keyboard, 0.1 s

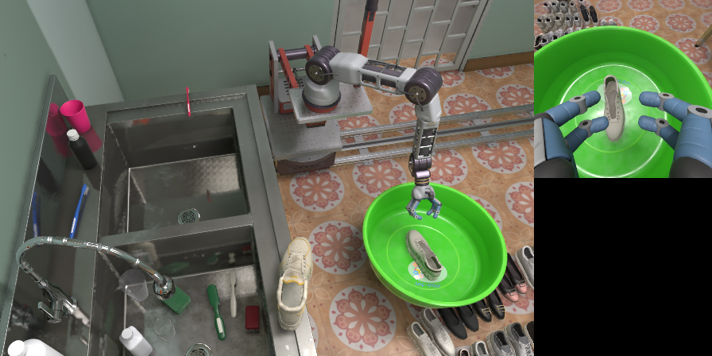R 653 1626 978, 13 74 -66, -98 0 -20, 49, tips 19 -37 138, 18 28 131, -18 28 131, -18 -28 131. Base. Camera 2147, -2 80 59, 100 2 0

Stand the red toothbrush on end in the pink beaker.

> a12 r20 w1 e1 x14 thumb 0 3 0
